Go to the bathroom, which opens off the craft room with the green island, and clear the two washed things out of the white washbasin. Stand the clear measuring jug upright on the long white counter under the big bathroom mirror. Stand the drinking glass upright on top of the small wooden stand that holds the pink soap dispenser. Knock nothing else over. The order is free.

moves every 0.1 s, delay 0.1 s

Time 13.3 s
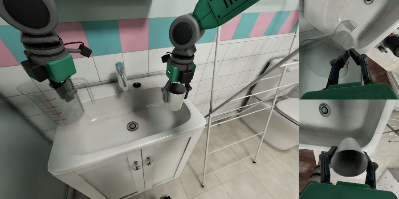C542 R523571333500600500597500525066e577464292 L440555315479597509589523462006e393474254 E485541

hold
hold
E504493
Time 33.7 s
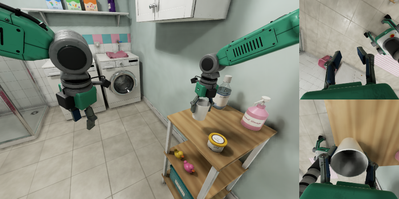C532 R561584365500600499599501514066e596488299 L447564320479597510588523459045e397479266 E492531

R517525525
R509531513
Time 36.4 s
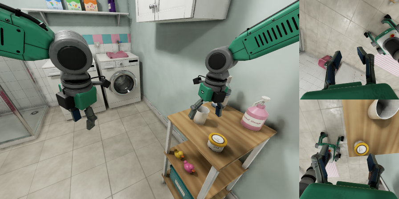C532 R554574340500600500599500514098e597473283 L447564321479597510588523459045e397479266 E492531

hold
hold
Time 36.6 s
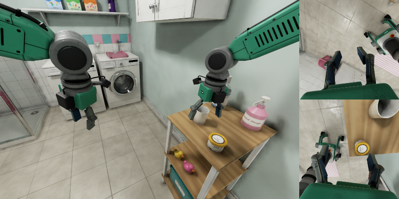C532 R554574340500600500599500514098e597473283 L447564321479597510588523459045e397479266 E492531

hold
hold
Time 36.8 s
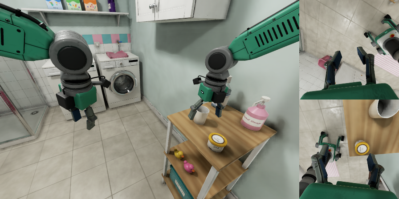C532 R554574340500600500599500514098e597473283 L447564321479597510588523459045e397479266 E492531

hold
hold
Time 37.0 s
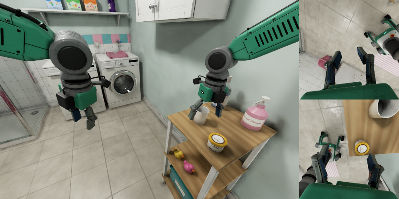C532 R554574340500600500599500514098e597473283 L447564321479597510588523459045e397479266 E492531

hold
hold
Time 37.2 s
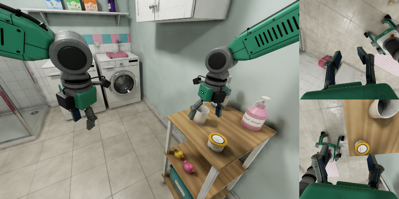C532 R554574340500600500599500514098e597473283 L447564321479597510588523459045e397479266 E492531

hold
hold
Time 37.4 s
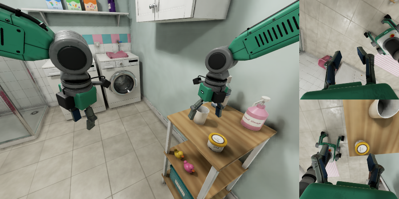C532 R554574340500600500599500514098e597473283 L447564321479597510588523459045e397479266 E492531

done
